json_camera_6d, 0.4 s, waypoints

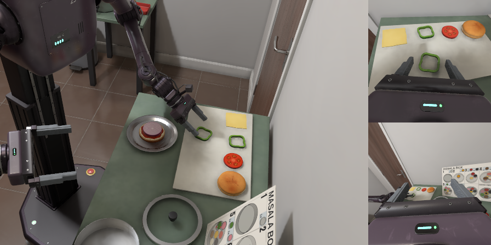R -257 65 822, 94 -9 32, 26 81 -52, 110. L 60 10 1438, 68 69 25, -38 62 -68, 83. Base. Camera 1053, 9 -71 -70
{"right": {"position": [-0.257, 0.065, 0.822], "rotation": [0.209, -0.574, -0.792, 0.257, 0.813, -0.522], "gripper": 0.110}, "left": {"position": [0.060, 0.010, 1.438], "rotation": [0.628, -0.369, -0.685, -0.379, 0.623, -0.684], "gripper": 0.083}, "base": [0.000, 0.000, 0.000]}

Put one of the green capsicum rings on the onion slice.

{"right": {"position": [-0.257, 0.065, 0.822], "rotation": [0.208, -0.575, -0.791, 0.257, 0.813, -0.522], "gripper": 0.110}, "left": {"position": [0.073, 0.034, 1.452], "rotation": [0.629, -0.368, -0.684, -0.380, 0.622, -0.684], "gripper": 0.057}, "base": [0.000, 0.000, 0.000]}
